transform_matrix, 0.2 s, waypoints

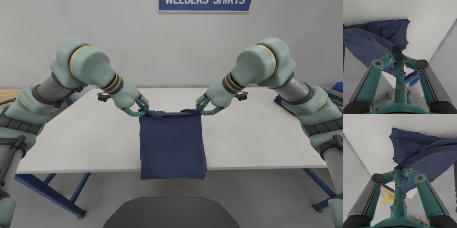R 499 -121 244, 44 34 -83, -85 44 -28, 0, tips 0 -7 148, 8 6 150, -7 -1 147. L 494 111 245, 45 -34 -83, 85 45 28, 0, tips 0 7 147, 10 -6 149, -5 -2 147. Base. Head 0 36. Camera 114 0 497, 81 0 -59, 0 -100 0
right matrix: -0.268 -0.855 0.444 0.499 -0.835 0.436 0.337 -0.121 -0.481 -0.281 -0.830 0.244; gripper: 0.000; thumb: 0.000 -0.007 0.148; index: 0.008 0.006 0.150; middle: -0.007 -0.001 0.147
left matrix: -0.274 0.851 0.448 0.494 0.829 0.445 -0.339 0.111 -0.488 0.278 -0.828 0.245; gripper: 0.000; thumb: 0.000 0.007 0.147; index: 0.010 -0.006 0.149; middle: -0.005 -0.002 0.147
base: 0.000 0.000 0.000
head: 0.001 0.622

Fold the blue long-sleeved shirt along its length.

right matrix: -0.311 -0.855 0.415 0.532 -0.843 0.450 0.296 -0.121 -0.440 -0.258 -0.860 0.216; gripper: 0.026; thumb: 0.000 0.014 0.133; index: -0.023 -0.013 0.126; middle: 0.020 -0.011 0.127
left matrix: -0.320 0.852 0.414 0.526 0.837 0.459 -0.297 0.112 -0.443 0.252 -0.860 0.216; gripper: 0.025; thumb: 0.000 -0.014 0.134; index: -0.020 0.012 0.127; middle: 0.021 0.011 0.127
base: 0.001 0.000 0.000
head: 0.002 0.622
